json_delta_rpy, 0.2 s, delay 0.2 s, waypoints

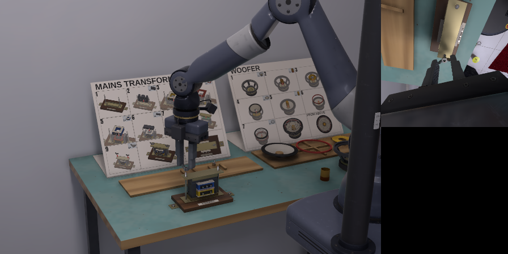R 411 317 124, -1 1 -100, -87 -49 0, 27. Base. Camera -784 857 689, 86 -40 -33, -42 -91 0

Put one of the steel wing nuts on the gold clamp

{"arm": {"position": {"x": -0.3, "y": 0.4, "z": -6.7}, "rotation": {"roll": 0.0, "pitch": -0.4, "yaw": 26.9}, "grip": 0.15}, "base": {"forward": 0.0, "left": 0.1, "turn_left": 0.0}}
